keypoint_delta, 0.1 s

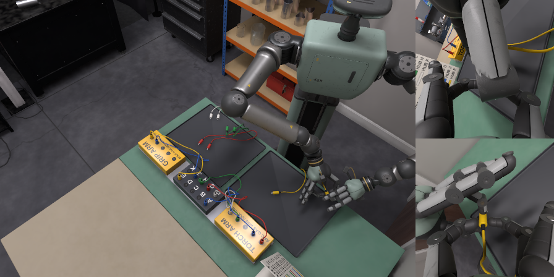R 474 1186 571, 36 70 -62, -93 32 -18, 14, tips 0 -19 129, 23 102 129, 0 13 131, -23 102 130. L 473 1192 560, -86 49 -14, 30 71 63, 7, tips 0 14 127, 23 -85 143, 0 -10 130, -23 -78 145. Base. Camera 1271, -1 81 59, 100 1 0

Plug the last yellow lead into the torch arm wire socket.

R500500500488504498513495503t500502500i500500500m500495500r500500500 L500500500498496495502505504t500485491i500496497m500525481r500500500 B500500500
